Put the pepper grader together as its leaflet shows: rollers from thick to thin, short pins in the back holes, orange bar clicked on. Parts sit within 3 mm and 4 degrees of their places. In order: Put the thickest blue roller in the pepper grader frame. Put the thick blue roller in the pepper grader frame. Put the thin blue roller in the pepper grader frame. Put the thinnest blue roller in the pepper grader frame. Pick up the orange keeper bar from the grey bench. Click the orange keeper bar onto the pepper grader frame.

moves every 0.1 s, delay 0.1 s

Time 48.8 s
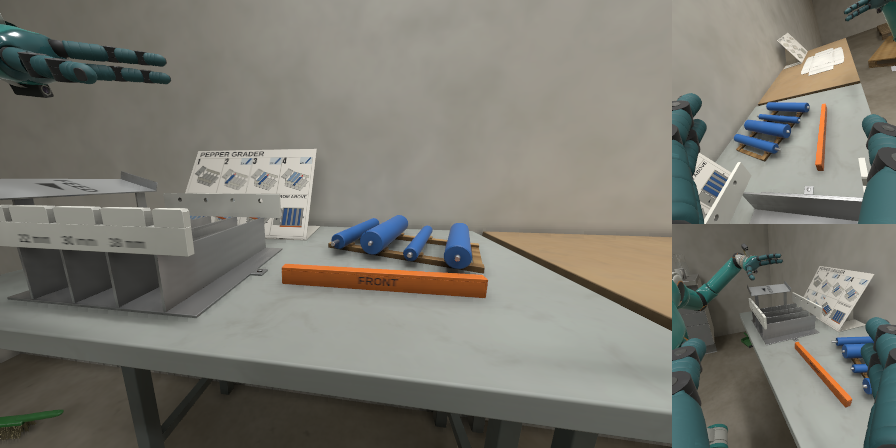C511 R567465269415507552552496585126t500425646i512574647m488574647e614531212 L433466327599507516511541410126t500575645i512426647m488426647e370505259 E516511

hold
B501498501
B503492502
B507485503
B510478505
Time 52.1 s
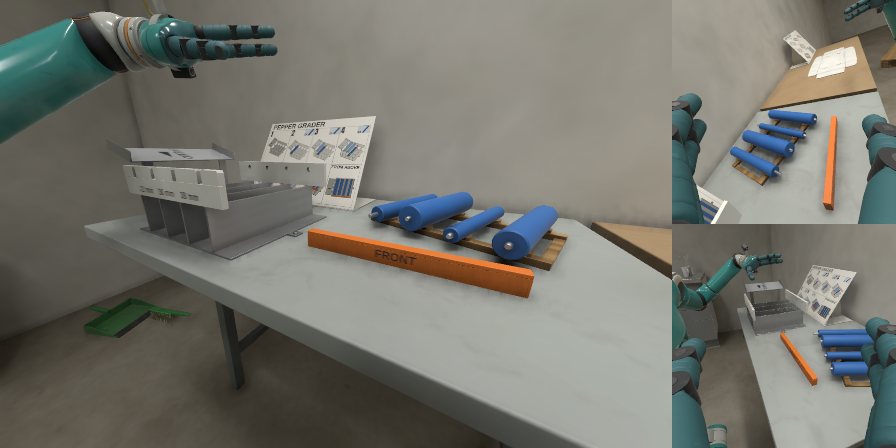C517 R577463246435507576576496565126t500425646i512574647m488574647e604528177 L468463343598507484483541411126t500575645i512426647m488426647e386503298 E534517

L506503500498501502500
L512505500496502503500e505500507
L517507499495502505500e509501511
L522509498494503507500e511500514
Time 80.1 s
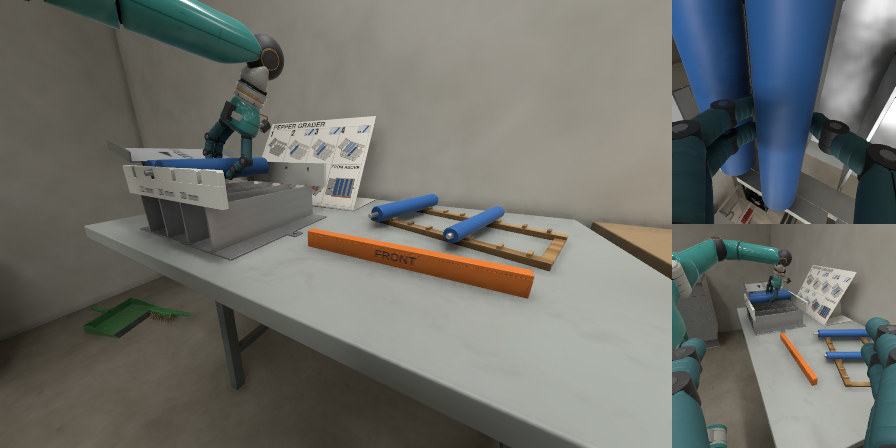C517 R577463246435507576576496565126t500425646i512574647m488574647e604528177 L437507378450586505577547457037t500527644i512473646m488473646e411446326 E534517

L502501503
L503500504
L503499504
L503499504
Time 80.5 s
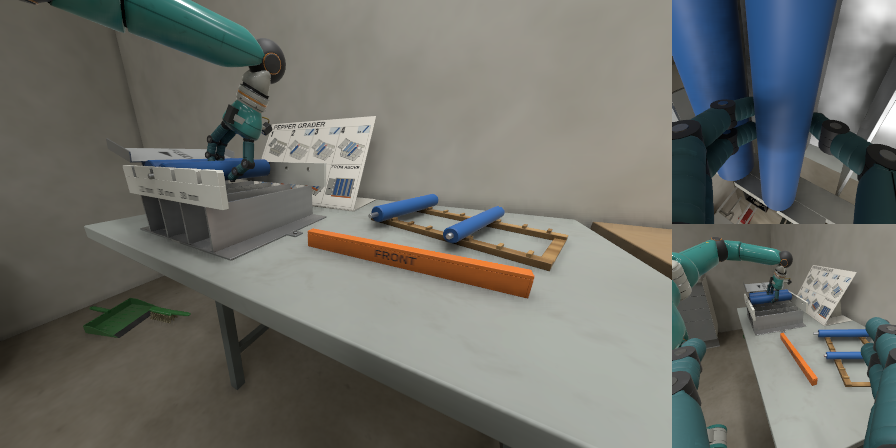C517 R577463246435507576576496565126t500425646i512574647m488574647e604528177 L438508379450586505577547457037t500527644i512473646m488473646e412446327 E534517

L503499504t500463483i500532486m500532487
hold
L501499501
hold
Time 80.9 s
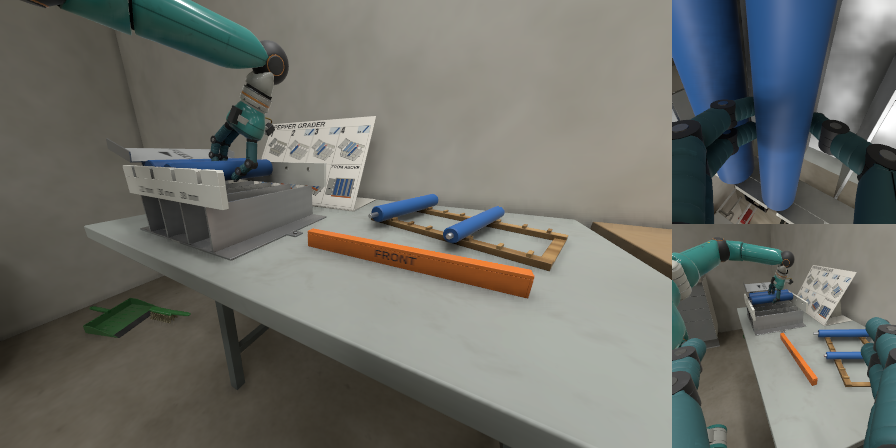C517 R577463246435507576576496565126t500425646i512574647m488574647e604528177 L439508381450586505577547457037t500527645i512473646m488473646e413447327 E534517

hold
Lt500480494i500517495m500517495
L500500500t500500499i500501500m500501500
Lt500501500i500499500m500499500
Lt500502500i500497500m500497500
Lt500502500i500496500m500496500
Lt500503500
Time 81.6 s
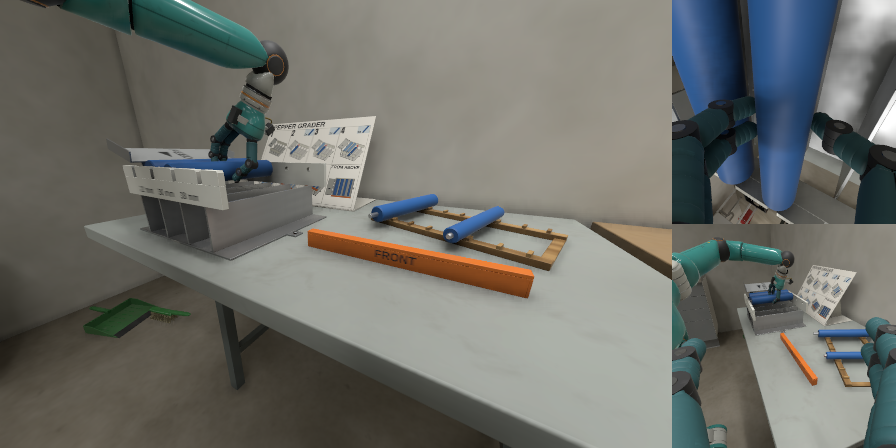C517 R577463246435507576576496565126t500425646i512574647m488574647e604528178 L439508381450587506577547457043t500530645i512471647m488470647e413447328 E534517

hold
L500500500i500498500
L502497500t500502500m500499500
L505491499
